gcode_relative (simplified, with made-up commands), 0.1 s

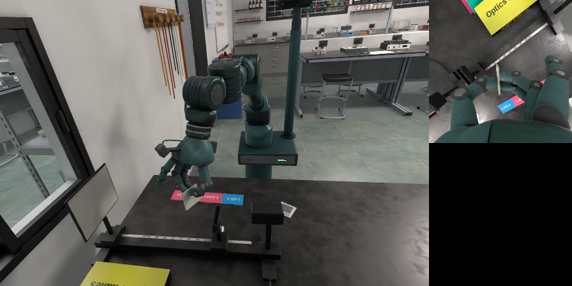R 788 -174 1070, 31 -19 -93, -55 -83 -2, 0, tips 0 -13 128, 35 83 142, 12 4 130, -12 4 130, -35 85 142. Camera 1201 -7 1437, -86 -19 -47, -17 98 -9

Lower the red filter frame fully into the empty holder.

G91 G1 X6.7 Y13.2 Z6.4 A-1.3 B0.0 C7.4 S0.6
M100 (index) 0.0 -3.4 2.0
M100 (little) 0.0 -1.2 1.5
